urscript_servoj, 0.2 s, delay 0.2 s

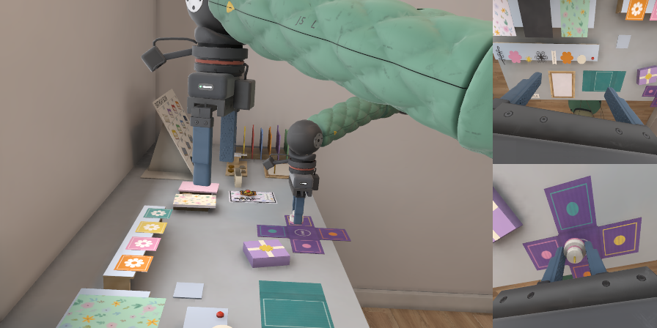R joints 112 46 -112 109 -78 79 -133, 742 -199 50, 0 1 -100, 21 -98 -1, 35. L joints 125 47 -106 86 112 -102 37, 816 349 325, 0 0 -100, 0 -100 0, 110. Torso joints 477. Base. Camera 661 924 490, 19 -95 -27, -98 -21 6
servoj([1.9572, 0.7992, -1.9517, 1.9053, -1.3569, 1.3813, -2.3198]) # right
rq_move(175) # right
servoj([2.1783, 0.8290, -1.8448, 1.4972, 1.9545, -1.7773, 0.6529]) # left
rq_move(0) # left
set_torso([0.477])
set_base([0.000, 0.000, 0.0000])

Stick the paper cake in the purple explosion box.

servoj([1.9590, 0.8209, -1.9640, 1.9206, -1.3645, 1.3785, -2.3271]) # right
rq_move(180) # right
set_base([0.000, 0.000, -0.0002])
